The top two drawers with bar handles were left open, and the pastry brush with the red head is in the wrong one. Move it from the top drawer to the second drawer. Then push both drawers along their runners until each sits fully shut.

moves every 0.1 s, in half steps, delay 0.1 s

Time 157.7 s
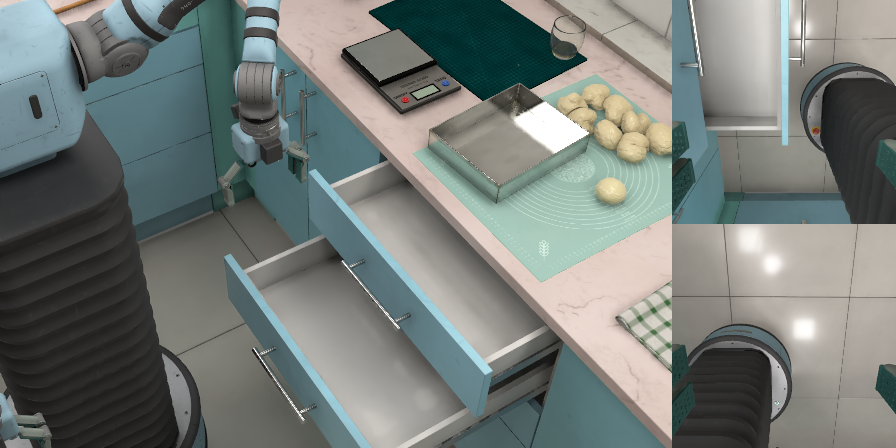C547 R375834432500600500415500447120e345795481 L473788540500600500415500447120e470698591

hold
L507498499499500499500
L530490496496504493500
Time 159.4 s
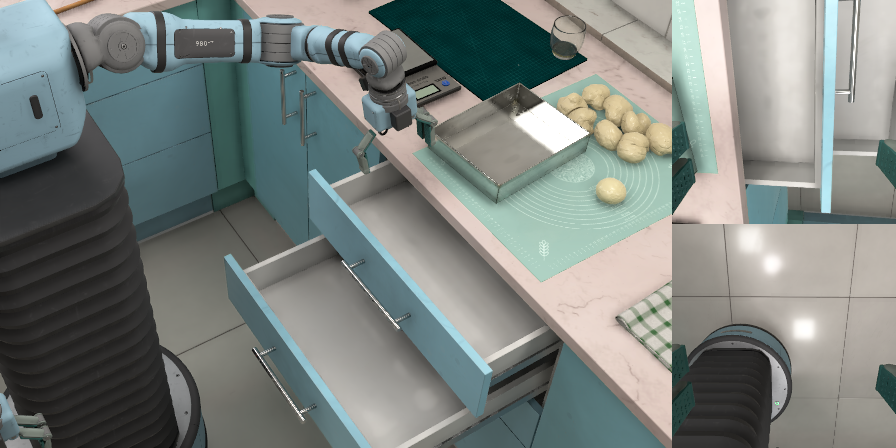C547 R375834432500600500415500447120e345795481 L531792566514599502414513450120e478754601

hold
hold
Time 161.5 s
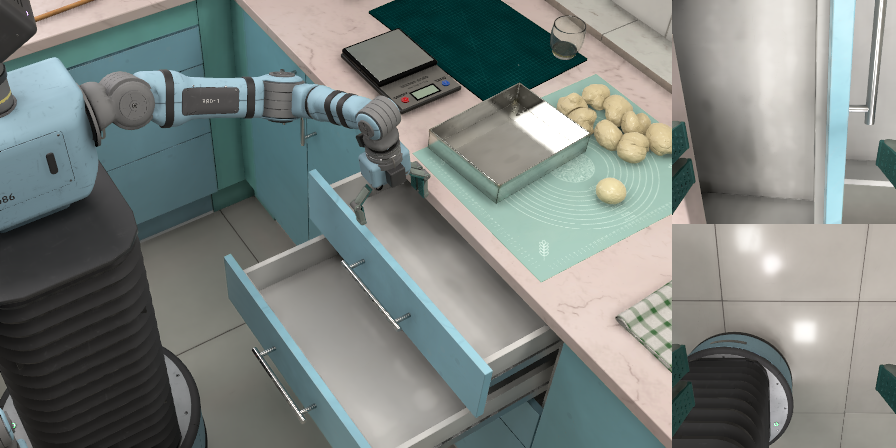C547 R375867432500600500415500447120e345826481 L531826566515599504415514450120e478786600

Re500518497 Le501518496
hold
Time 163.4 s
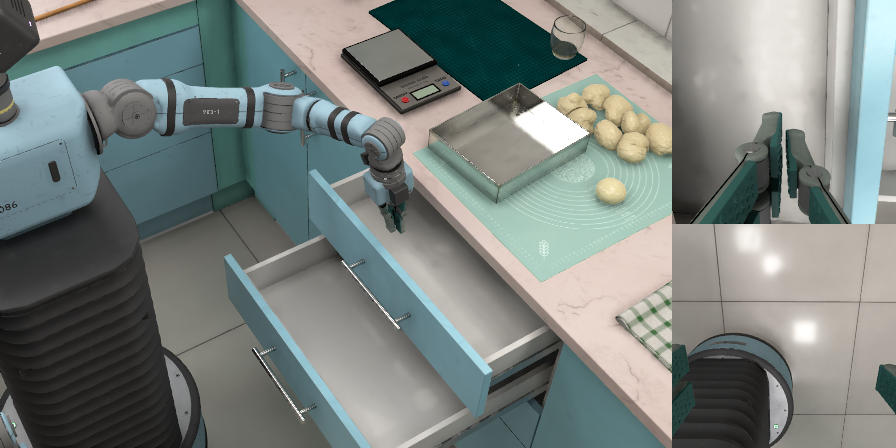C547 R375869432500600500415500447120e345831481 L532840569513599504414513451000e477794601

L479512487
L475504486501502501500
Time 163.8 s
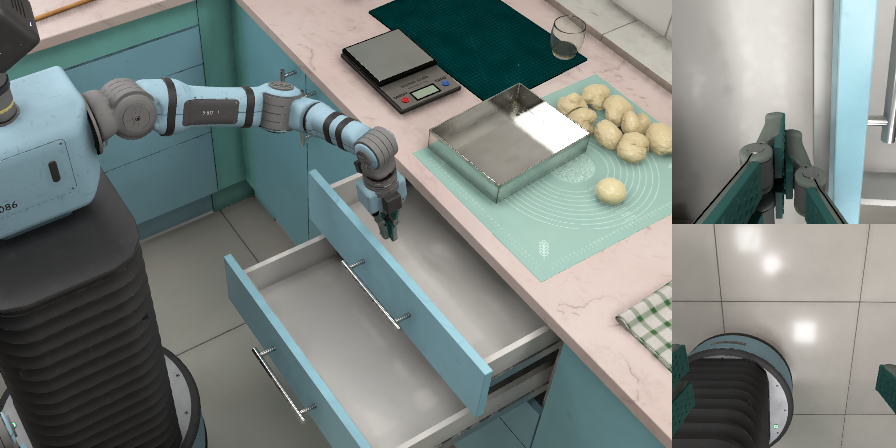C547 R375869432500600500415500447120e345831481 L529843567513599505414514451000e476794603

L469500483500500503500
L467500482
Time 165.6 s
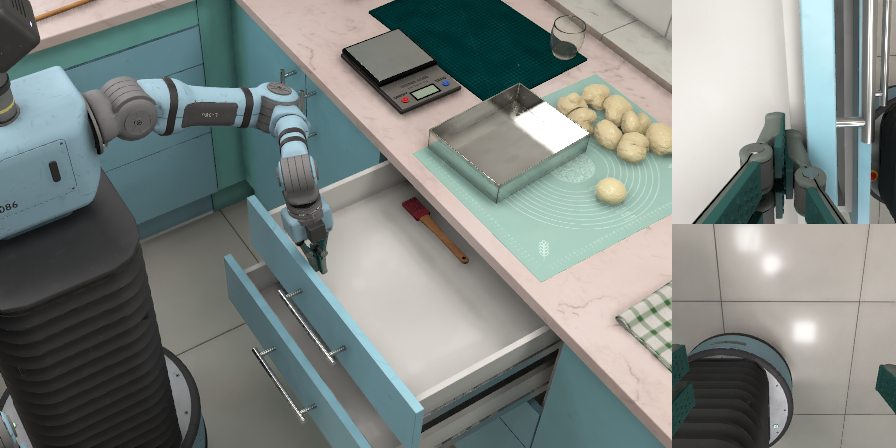C547 R375869433500600500415500447120e345831481 L494843545514599496412510454000e474798605

L442502462487502499500
L441502463487502499500
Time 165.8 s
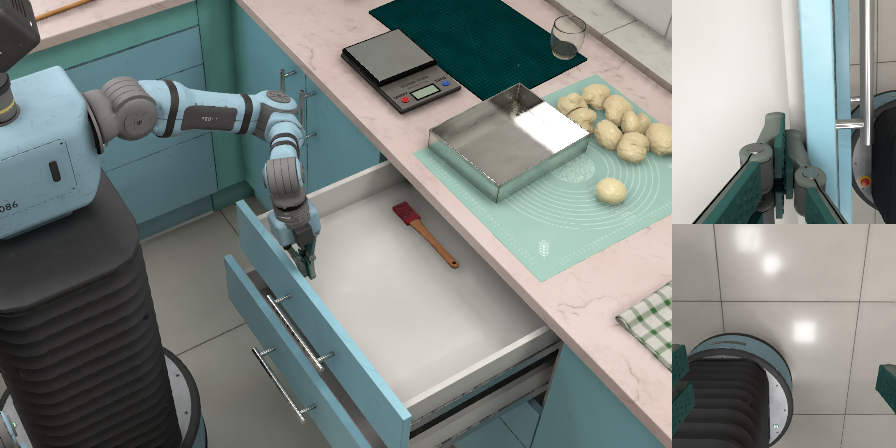C547 R375869433500600500415500447120e345831481 L488843542515599492412509454000e473802603

L441502463486504500500
L446502466486504500500
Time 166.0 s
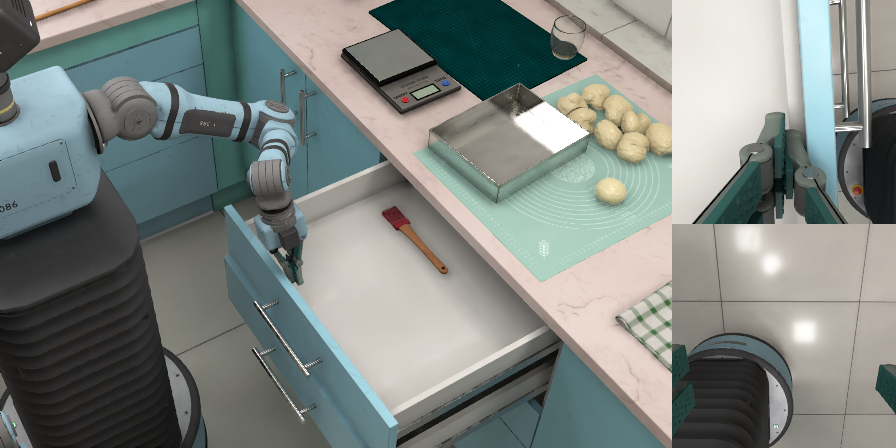C547 R375869433500600500415500447120e345831481 L482843538516598487411508454000e471807601

L466502477
L486502489496500501500
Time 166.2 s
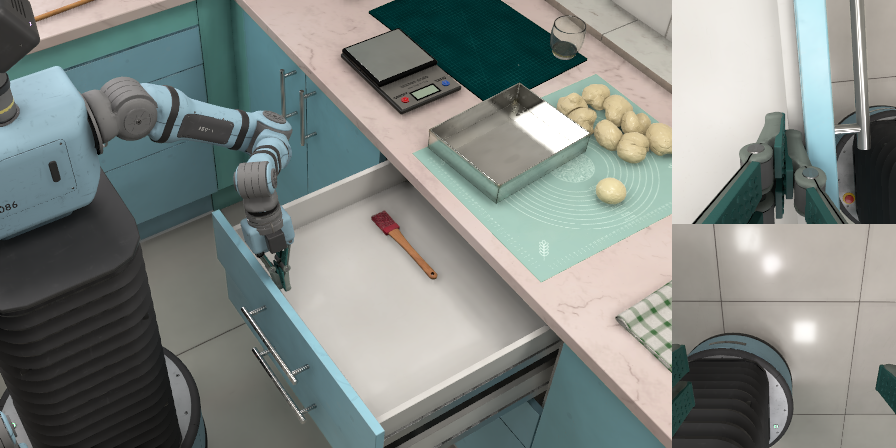C547 R375869432500600500415500447120e345831481 L477843534516597482411507455000e469812599

L497500497
hold
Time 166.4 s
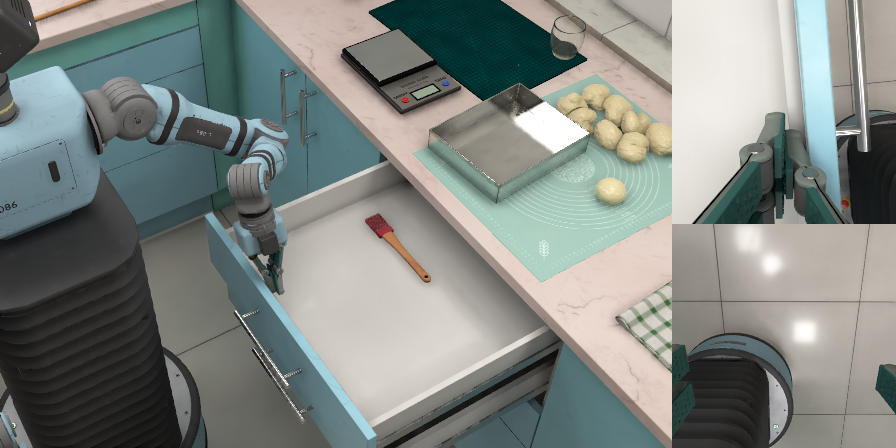C547 R375869432500600500415500447120e345831481 L475843533516597481411506455000e468814598

hold
L533496510506500500500
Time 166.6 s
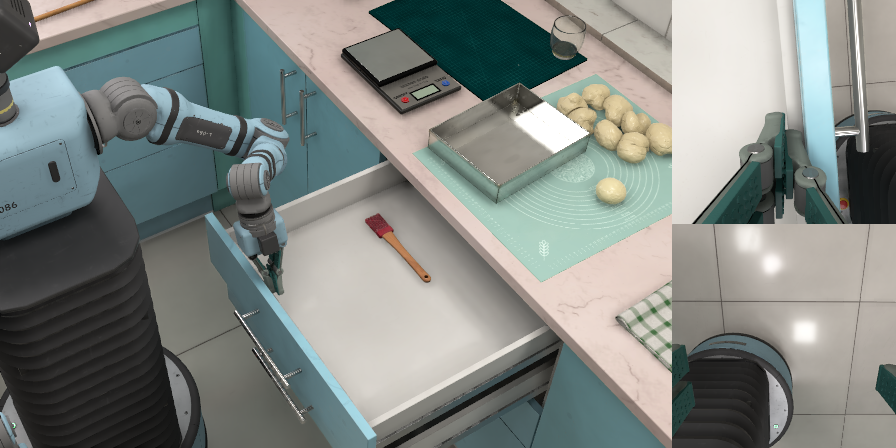C547 R375869432500600500415500447120e345831481 L475843533516597481411505455000e468814598

L565492520513498501540
L593492531514496503500
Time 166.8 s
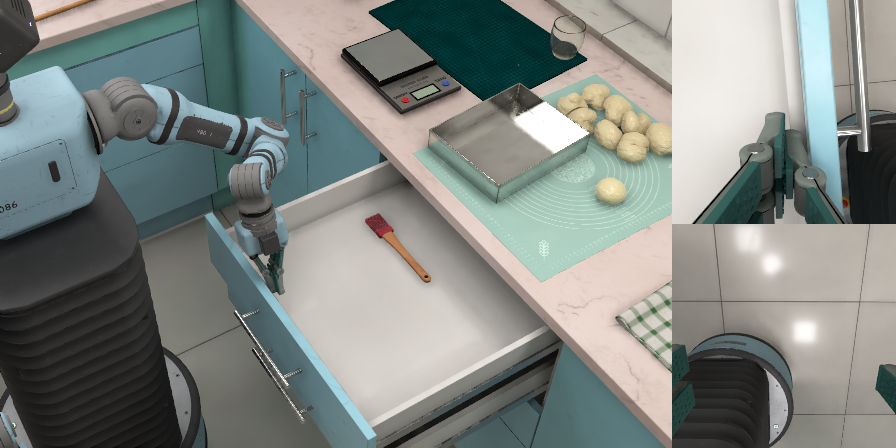C547 R375869432500600500415500447120e345831481 L477843534515597482411506455000e469813599

L605496539514496503500
L610500548513496504500
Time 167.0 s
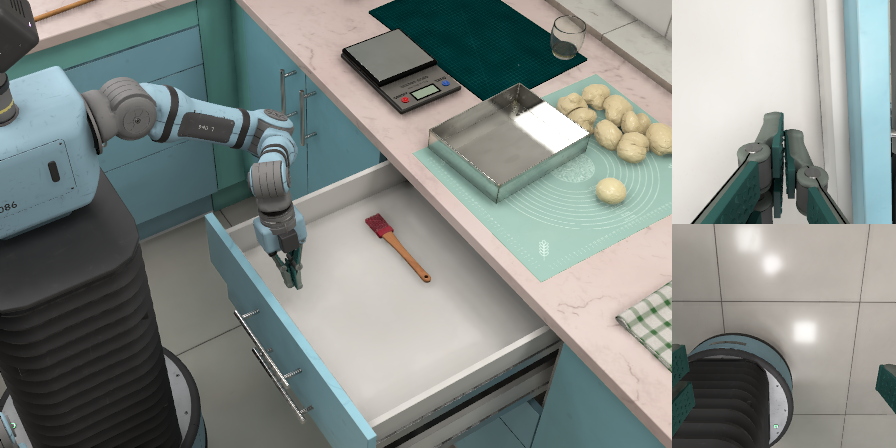C547 R375869432500600500415500447120e345831481 L486842537514598487411506455006e472807600

L608506554510494504500
L605510556508494503500
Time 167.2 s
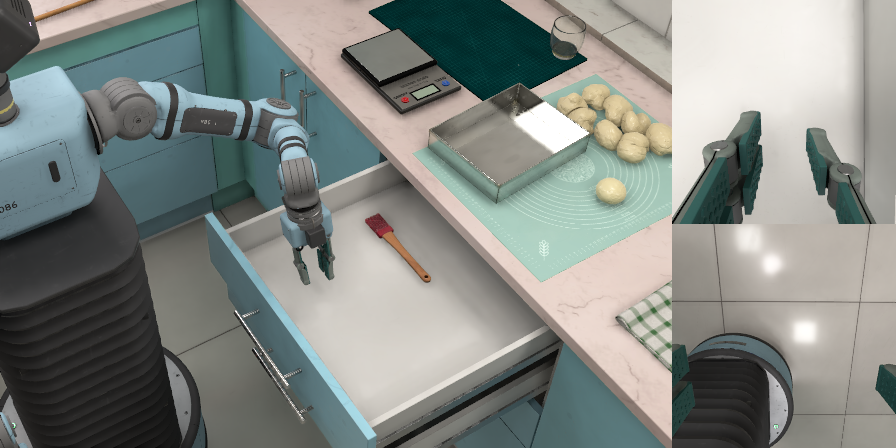C547 R375869432500600500415500447120e345831481 L497842541511599492412506454040e474802601

L602514559507496501500
L598518563504496501500
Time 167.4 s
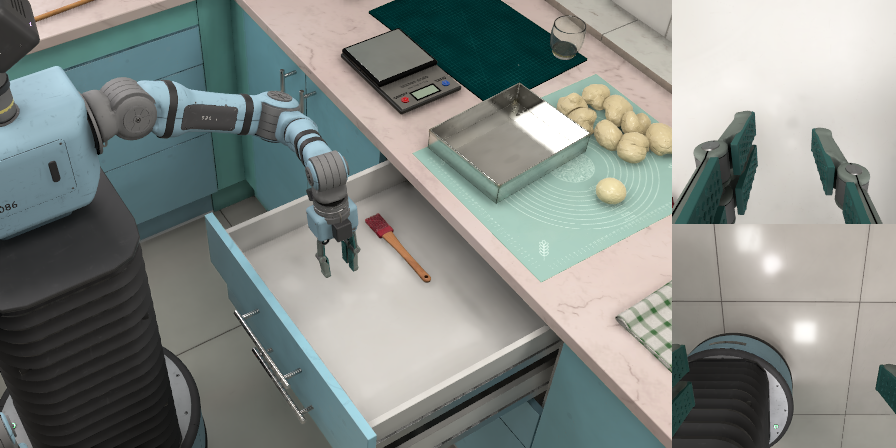C547 R375869432500600500415500447120e345831481 L508844547508600495412505452040e475800602

L596520571501496501500
L591520573500496500500
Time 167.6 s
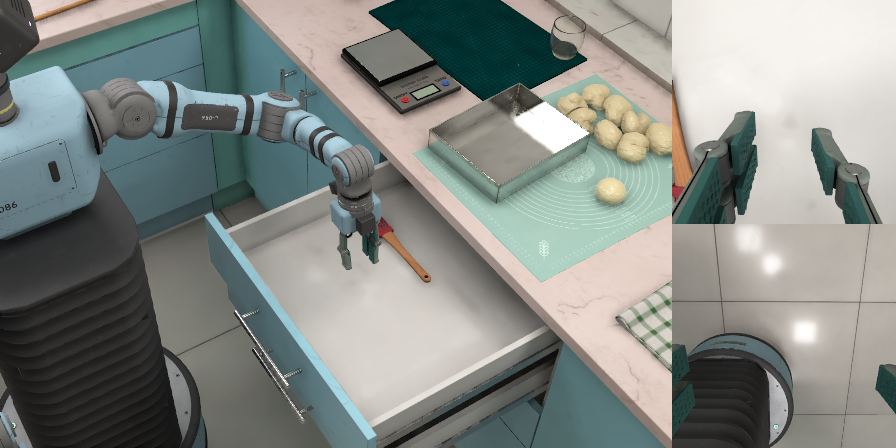C547 R375869432500600500415500447120e345831481 L518845554506600496413503451040e475799601

L581522569501496499500
L565524559500496497500
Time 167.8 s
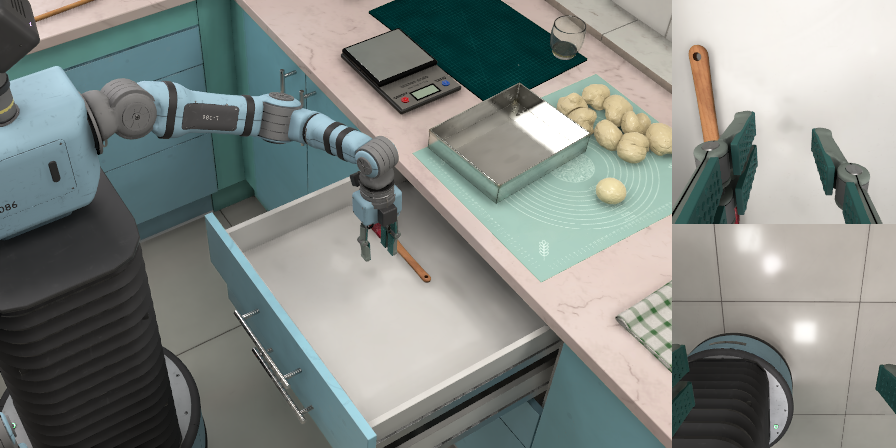C547 R375869432500600500415500447120e345831481 L527848561504600495413501450040e476798599

L548522545
L530514527501498496500
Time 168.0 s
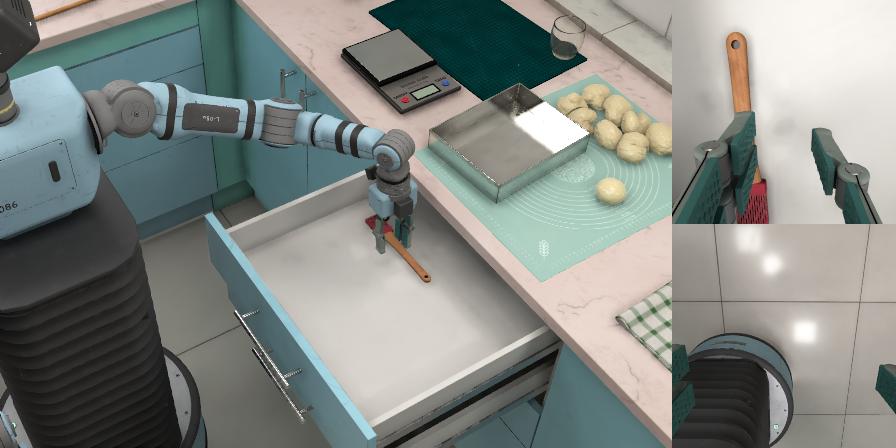C547 R375869433500600500415500447120e345831481 L534850568503600494414499449040e477799595

L513506510
hold
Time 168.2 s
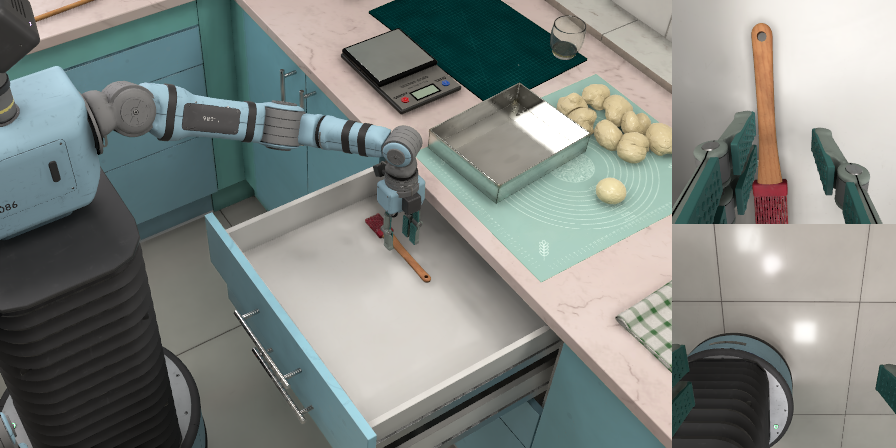C547 R375869432500600500415500447120e345831481 L537852571503600494414500449040e478798593

hold
L507512504501498499500
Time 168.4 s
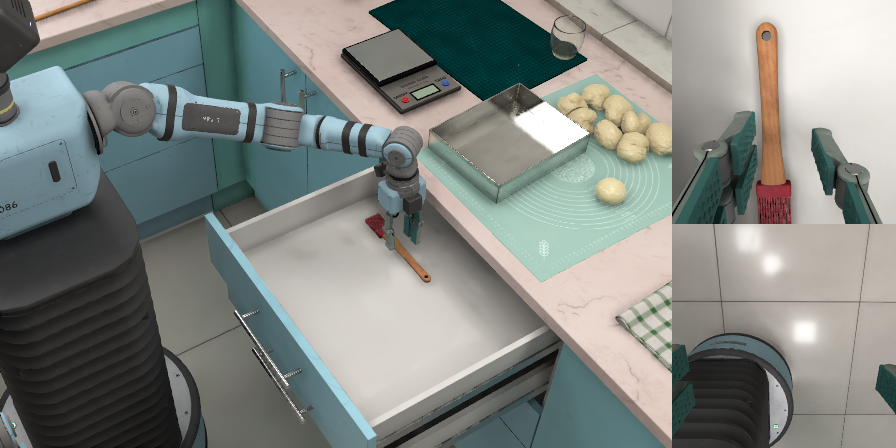C547 R375869432500600500415500447120e345831481 L537852571504600494414501449040e478798593

L513528510500498500500
L514542508499498501500
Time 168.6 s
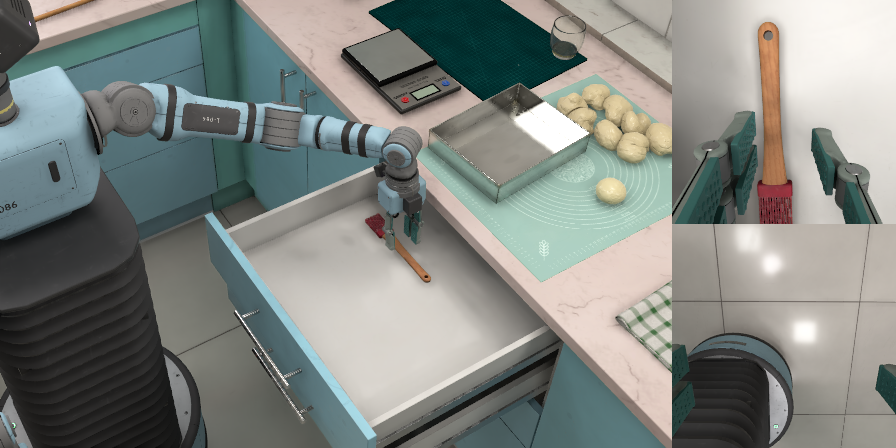C547 R375869432500600500415500447120e345831481 L538853572505600495414501448040e478799593

L510550504499498501500
L504544501
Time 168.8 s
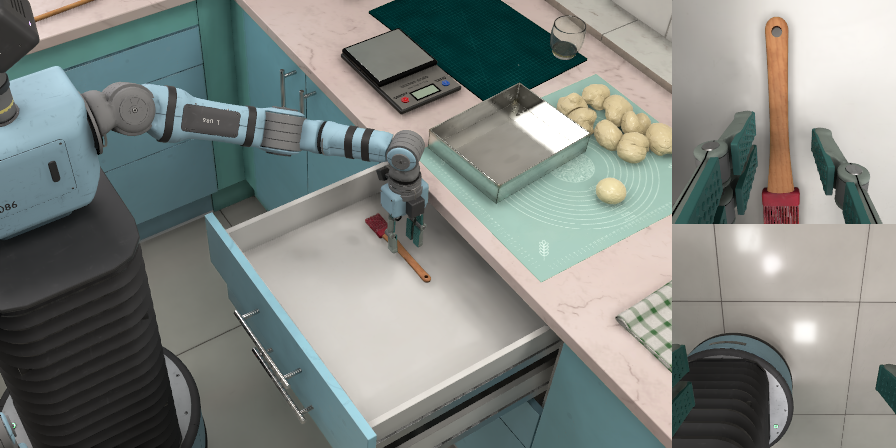C547 R375869432500600500415500447120e345831481 L539857573504600494415500448040e478799589

L501534499
L500518500
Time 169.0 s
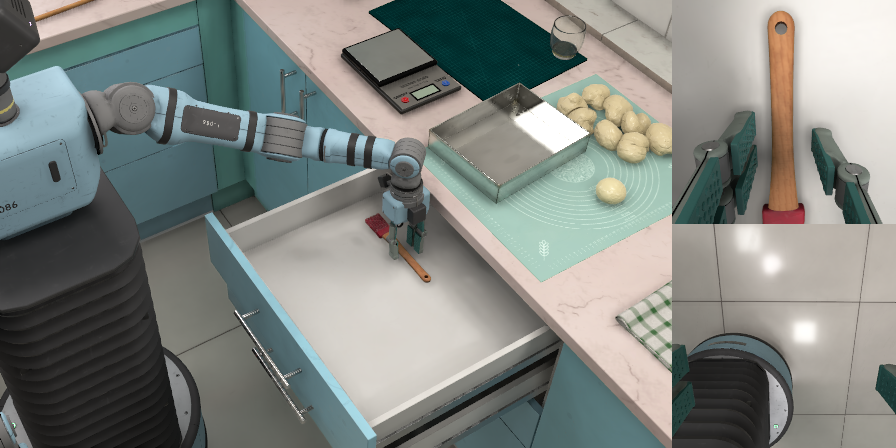C547 R375869432500600500415500447120e345831481 L540862573503600493415499447040e478800586

L500506500
L500506500500500500460
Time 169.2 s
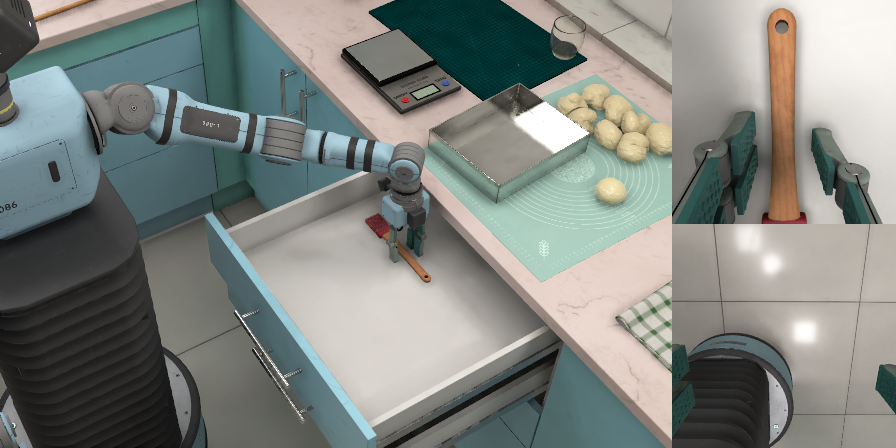C547 R375869432500600500415500447120e345831481 L540864573504600494415500447040e478800585

hold
hold
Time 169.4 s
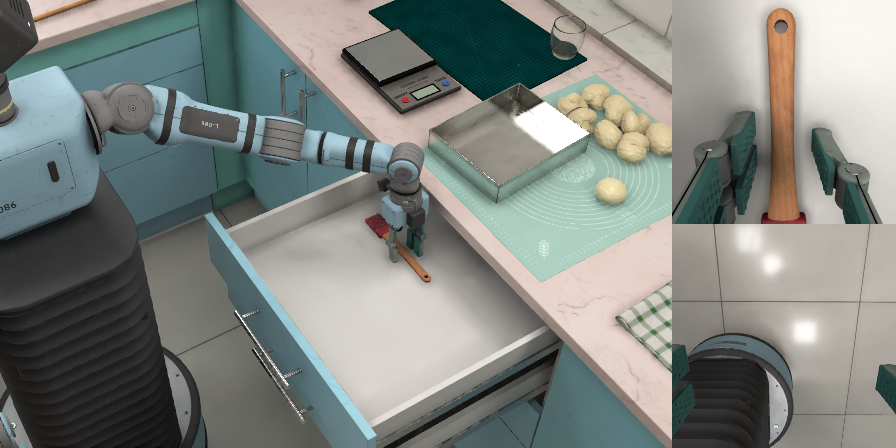C547 R375869432500600500415500447120e345831481 L540864573504600494415500447040e478800585

hold
hold
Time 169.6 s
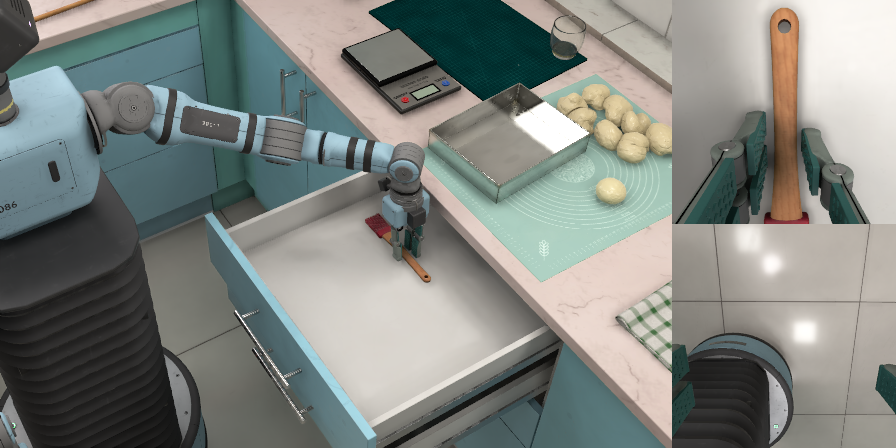C547 R375869433500600500415500447120e345831481 L540864573504600494415501447017e478800585

hold
hold
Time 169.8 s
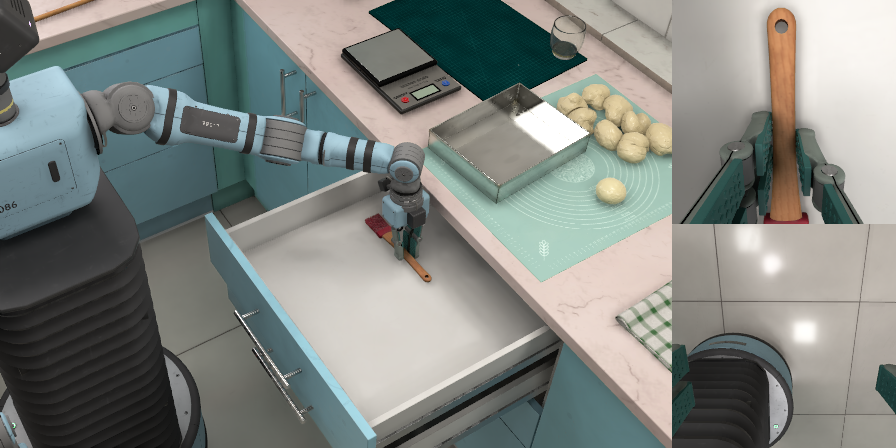C547 R375869432500600500415500447120e345831481 L540864573504600494415501447016e478800585

hold
L497496497
L496484493
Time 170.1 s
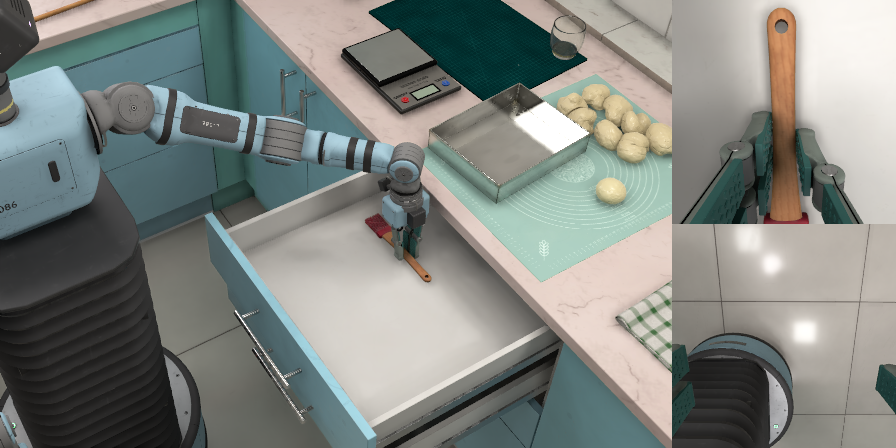C547 R375869433500600500415500447120e345831481 L540864573504600494415500447016e478800585

L486460483500498503500
L472442472497498506500
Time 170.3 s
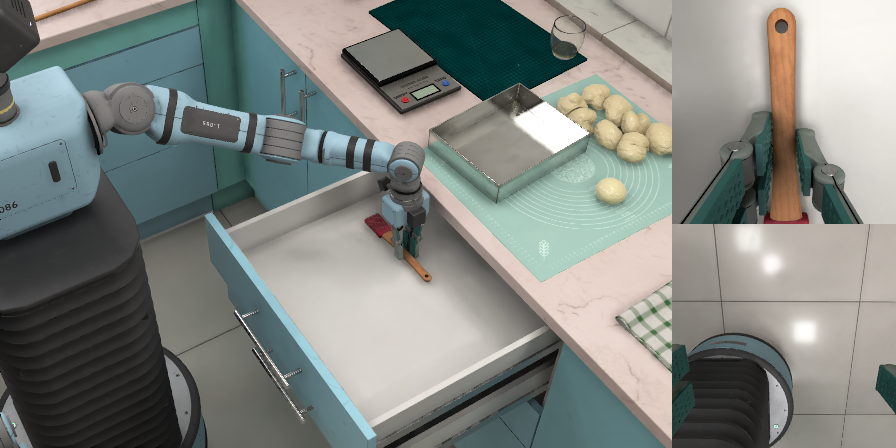C547 R375869432500600500415500447120e345831481 L540862572504600494415500447016e478801586

L462446468497500508500
L462460468496500510500
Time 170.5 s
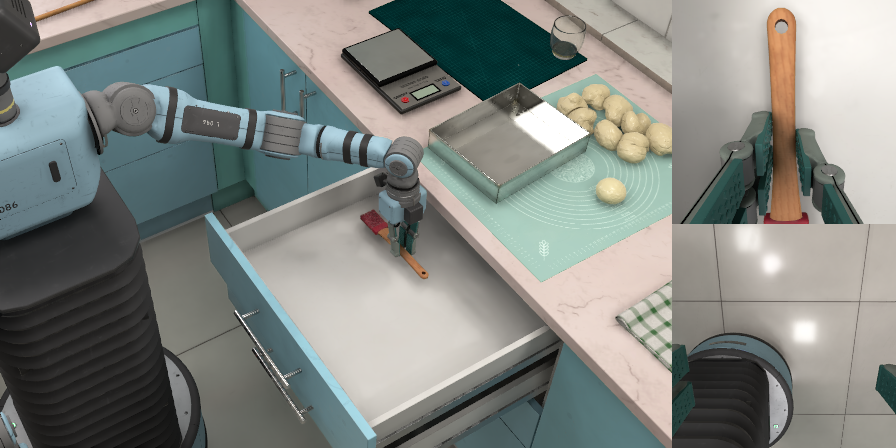C547 R375869432500600500415500447120e345831481 L537855569503600494416499446016e478800590

L475480480
hold
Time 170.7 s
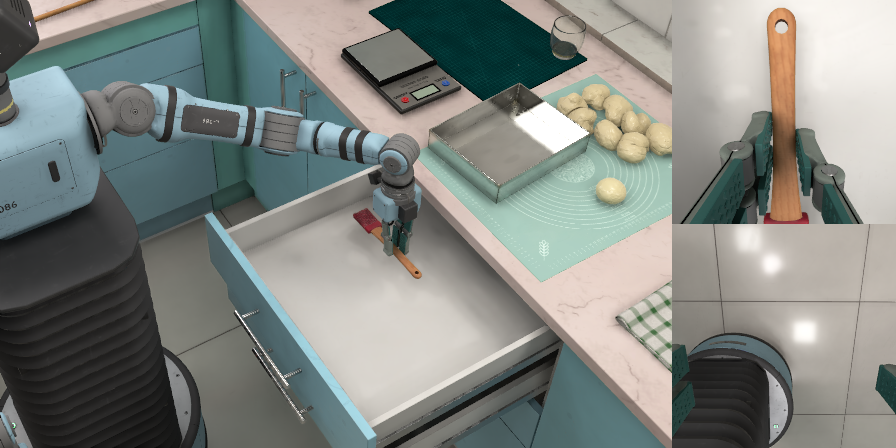C547 R375869432500600500415500447120e345831481 L533852565500600493416496446016e477800592

hold
hold
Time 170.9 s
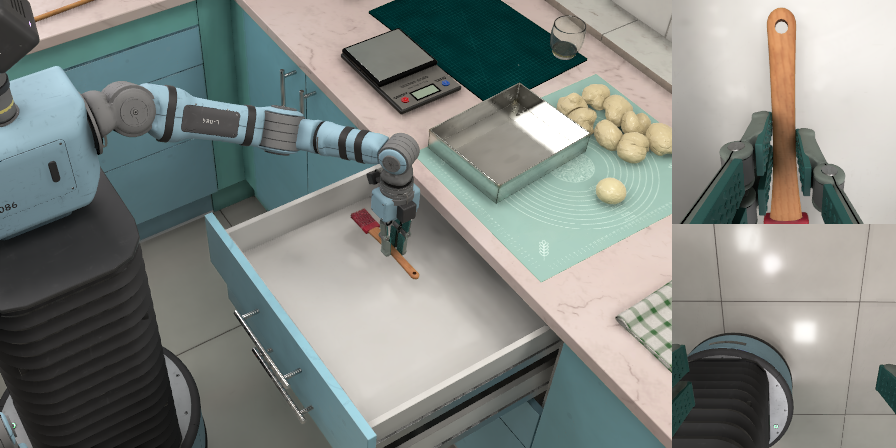C547 R375869432500600500415500447120e345831481 L533852565499600492416495446016e477800592

L483488486500500503500
L463478469497498506500
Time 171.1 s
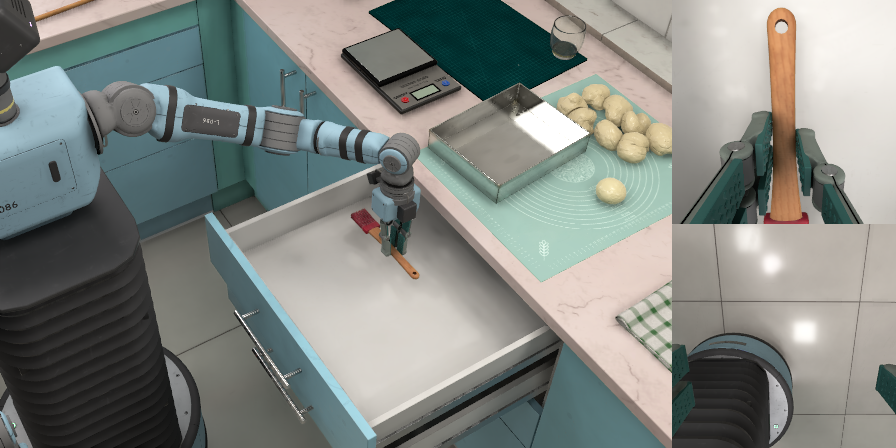C547 R375869433500600500415500447120e345831481 L532852565499600492416495446016e477800592

L438468452496498510500
L419464442493498516500
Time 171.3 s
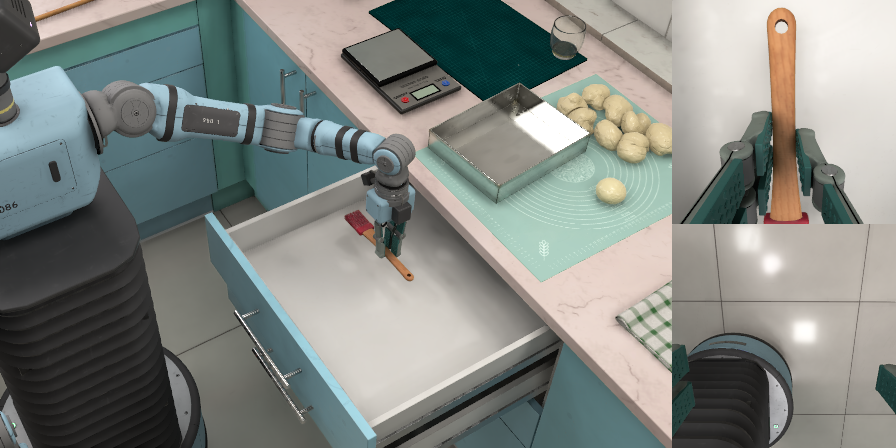C547 R375869432500600500415500447120e345831481 L528849561498600492416493446016e477800594

L409462438492498517500
L405462437492498517500
